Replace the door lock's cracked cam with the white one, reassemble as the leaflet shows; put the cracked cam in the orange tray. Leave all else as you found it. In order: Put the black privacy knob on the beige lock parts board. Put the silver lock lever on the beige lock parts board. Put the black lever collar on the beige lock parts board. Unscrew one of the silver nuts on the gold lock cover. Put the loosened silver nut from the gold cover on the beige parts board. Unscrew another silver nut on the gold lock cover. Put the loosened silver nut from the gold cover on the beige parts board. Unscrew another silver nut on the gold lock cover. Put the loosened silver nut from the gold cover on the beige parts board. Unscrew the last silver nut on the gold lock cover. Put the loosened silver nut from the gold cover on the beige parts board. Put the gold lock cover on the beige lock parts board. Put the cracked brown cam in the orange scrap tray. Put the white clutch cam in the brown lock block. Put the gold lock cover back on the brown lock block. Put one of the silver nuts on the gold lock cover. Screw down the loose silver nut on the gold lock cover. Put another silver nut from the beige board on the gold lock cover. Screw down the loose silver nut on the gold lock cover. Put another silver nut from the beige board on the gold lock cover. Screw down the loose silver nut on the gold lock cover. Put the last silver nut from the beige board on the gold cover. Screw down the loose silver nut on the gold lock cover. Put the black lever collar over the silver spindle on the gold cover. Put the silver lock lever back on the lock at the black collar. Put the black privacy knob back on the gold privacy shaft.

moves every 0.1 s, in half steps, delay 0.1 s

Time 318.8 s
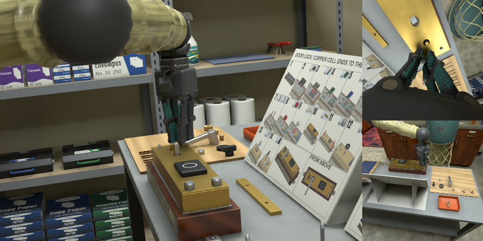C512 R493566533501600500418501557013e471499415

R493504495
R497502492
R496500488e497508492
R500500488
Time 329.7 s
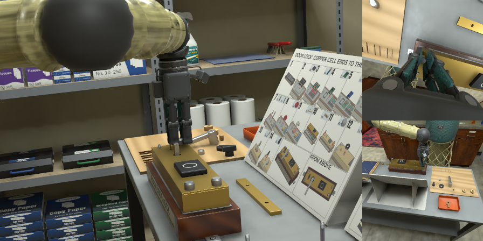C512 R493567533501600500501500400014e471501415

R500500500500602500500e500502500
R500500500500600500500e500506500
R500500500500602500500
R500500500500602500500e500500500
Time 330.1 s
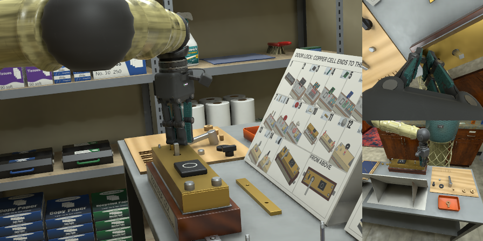C512 R493567533501600500432501427014e471500415

R500500500500590500500
R500500500500552500500
hold
hold
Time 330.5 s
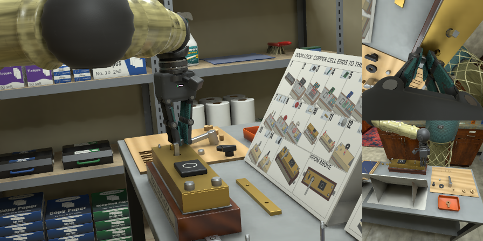C512 R493567533501600500408501461014e471500415

R500498500500496500514
R500498500500488500506
R500500502500454500500e500500500
R498500502500418500500
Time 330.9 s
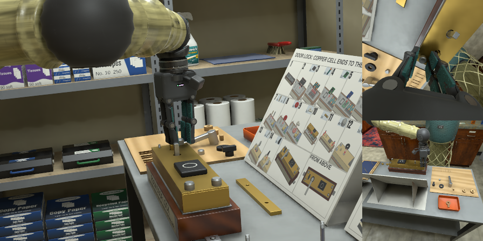C512 R493567533501600500420501440020e471500415

R498500502500402500500e500500500
R500496502500400500500e500502500
R500500500500398500500
R500500500500398500500e500498500
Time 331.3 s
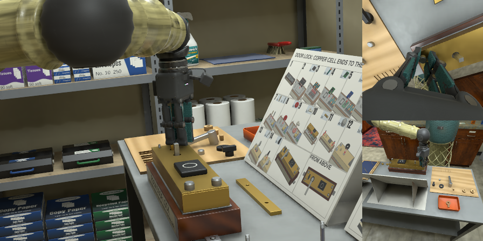C512 R493567533501600500474500404020e471499415

R500498502500398500500e502502500
R498500502500398500500e502502502
R500502500500400500500e500498500
R500504500500398500500e500500500
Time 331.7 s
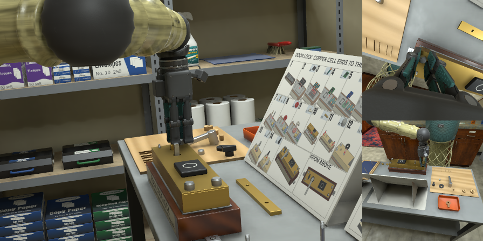C512 R493567533501600500547500412020e471499415

R500500500500398500500e500502500
R500498500500400500500e500498500
R498498500500398500500e500498500
R498498502500398500500e500498500
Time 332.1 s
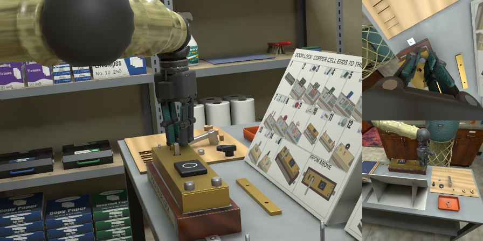C512 R493567533500600500595500469020e471499415

R500500502500400500500e500500500
R500500500500400500500
R500498500500398500500e500498498
R500496502500398500500e500500498
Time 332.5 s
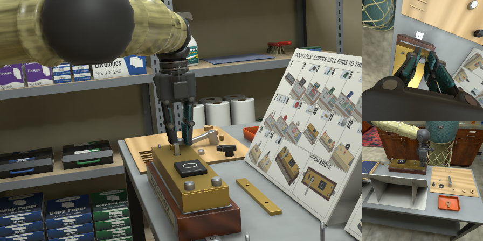C512 R493567533500600500590500543020e471499415

R498502502500398500500e500502500
R498502500500398500500e500502498
R500494500502400500500e500496498
R498500500500400500500e500498498
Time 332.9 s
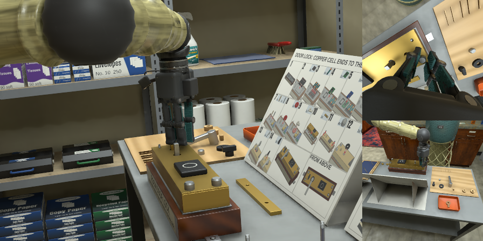C512 R493566533500600500526500596020e471499415

R498504500500398500500e500502500
R500502502500398500500e500502500
R502498500500398500500e500498500
R498498500500398500500e500500500
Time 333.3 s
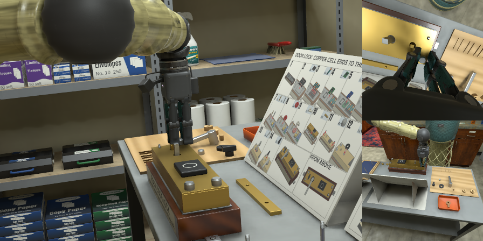C512 R493567533501600500452501588020e471499415

R500496502500400500500e500498498
R500500502500418500500
R500502500500458500500
R500500500500488500481
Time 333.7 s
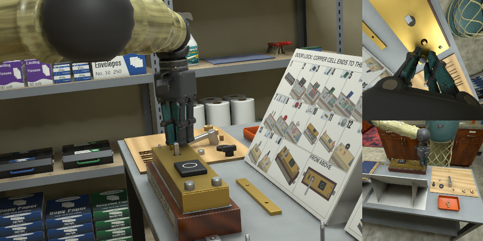C512 R493567533501600500417501556020e471498415

hold
hold
hold
R500498500500520500500e498506498
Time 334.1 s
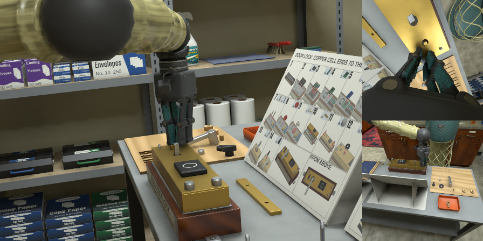C512 R493567533501600500417501556014e471498415

R500498500500560500500
R500498500500590500500e500504498
R500498500500600500500
R500498500500602500500e500500498
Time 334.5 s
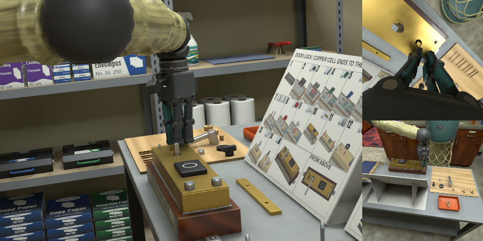C512 R493567533501600500461500592014e471498415

R500498500500604500500e500506498
R500498500500602500500
R500498500500602500500e500500500
R500498502500602500500e500504500
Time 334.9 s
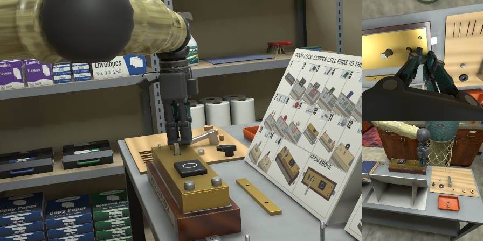C512 R493567533501600500536500593014e471499415

R500498502500602500500e500502500
R500498502500602500500e500500500
R500498502500602500500e500500500
R500498502500602500500e500500500
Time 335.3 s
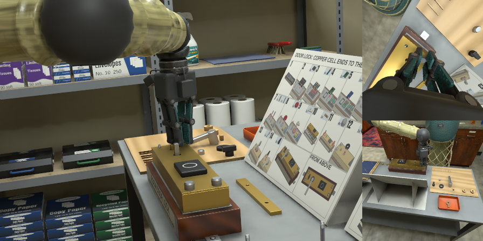C512 R493567533501600500591499542014e471499415

R500498502500602500500e500500502
R500498502500602500500e500500502
R500498502500602500500e500500502
R500498502500602500500e500500502
